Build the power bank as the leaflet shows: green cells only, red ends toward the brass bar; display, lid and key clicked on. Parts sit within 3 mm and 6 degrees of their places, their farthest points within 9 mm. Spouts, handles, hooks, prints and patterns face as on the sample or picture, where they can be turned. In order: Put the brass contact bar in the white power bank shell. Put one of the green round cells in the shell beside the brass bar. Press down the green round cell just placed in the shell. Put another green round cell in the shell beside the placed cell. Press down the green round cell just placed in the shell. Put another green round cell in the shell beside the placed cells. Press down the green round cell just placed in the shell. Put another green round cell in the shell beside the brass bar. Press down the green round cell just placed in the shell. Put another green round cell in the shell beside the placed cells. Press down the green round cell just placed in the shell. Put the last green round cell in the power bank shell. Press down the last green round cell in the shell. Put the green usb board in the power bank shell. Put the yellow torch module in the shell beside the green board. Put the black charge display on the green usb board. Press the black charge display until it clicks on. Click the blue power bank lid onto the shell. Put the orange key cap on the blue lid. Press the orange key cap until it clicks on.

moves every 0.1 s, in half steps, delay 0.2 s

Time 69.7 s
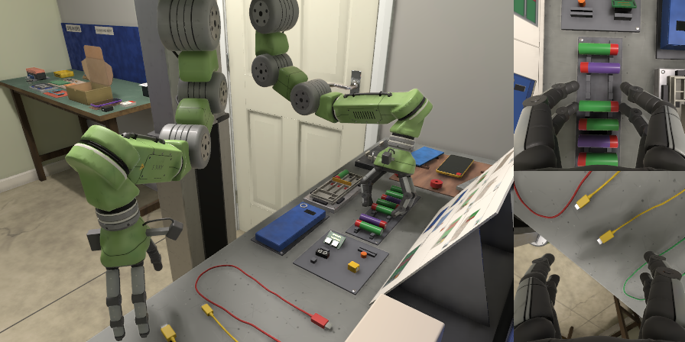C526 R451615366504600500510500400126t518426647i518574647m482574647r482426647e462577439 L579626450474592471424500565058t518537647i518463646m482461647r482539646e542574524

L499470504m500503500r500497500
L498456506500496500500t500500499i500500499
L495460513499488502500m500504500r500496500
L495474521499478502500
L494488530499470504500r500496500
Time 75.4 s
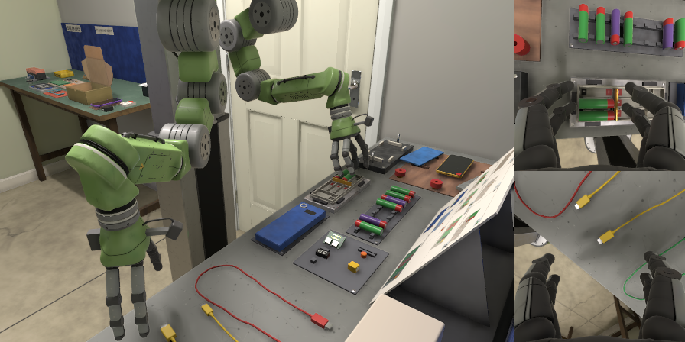C526 R451615366504600500510499400126t518426647i518574647m482574647r482426647e462577439 L570619493523591466435488425074t518545646i518455646m482456647r482544647e500574565

L471506467511500491500
L477510475509500493500
L487516487
L494518498
L497516503500500500500
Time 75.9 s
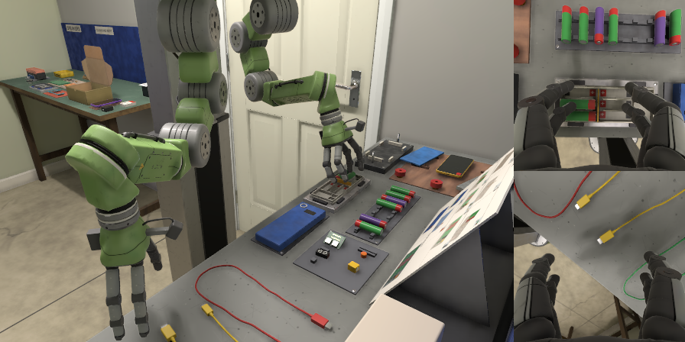C526 R451615366504600500510499400126t518426647i518574647m482574647r482426647e462576439 L564621485530592474435500424074t518545646i518455646m482455647r482545647e506575567

L496518505
hold
hold
hold
L501502504m500502502
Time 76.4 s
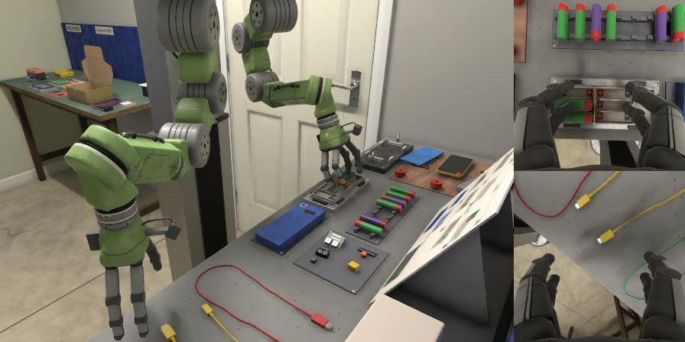C526 R451615366504600500510499400126t518426647i518574647m482574647r482426647e462576439 L563622485532592475435502424074t518545646i518455646m482454646r482545647e506575567

L501492503e497504497
L503484497497506503500e501508492
Re500498500 L503478486497512501500e505512485
L503486473497522501500m500500499
L503496461497532501500
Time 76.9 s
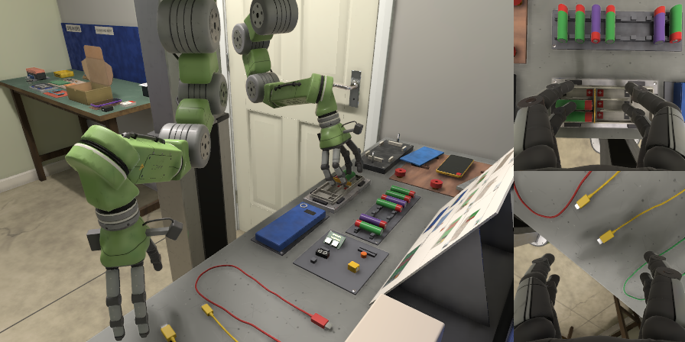C526 R451615366504600500510499400126t518426647i518574647m482574647r482426647e462577439 L564620484529592474433501426074t518545646i518455646m482456647r482545647e507577565

L502500456500538500500
L501500454500538500500m500499500
L501498454497538501500
L503498454497540501500
L502500456498540499500
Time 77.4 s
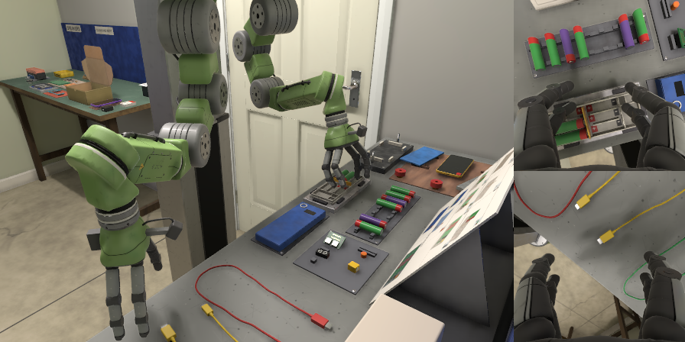C526 R451615366504600500510499400126t518426647i518574647m482574647r482426647e462576439 L564619472520592466413500450074t518545646i518455646m482455647r482545647e512579556

L500500456498538499500
L500500456498538499500
L500500456497538501500
L500500458499538502500
L502498458500538500500
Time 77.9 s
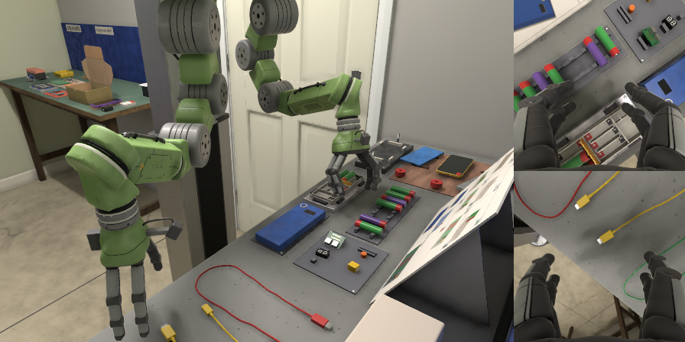C526 R451615366504600500510499400126t518426647i518574647m482574647r482426647e462576439 L564619459506592460401500485074t518545646i518455646m482455647r482545647e519580545

L502498458498538499500
L502500458498538499500
L502500458498538499500
L502500458497538501500
L502498458497538501500
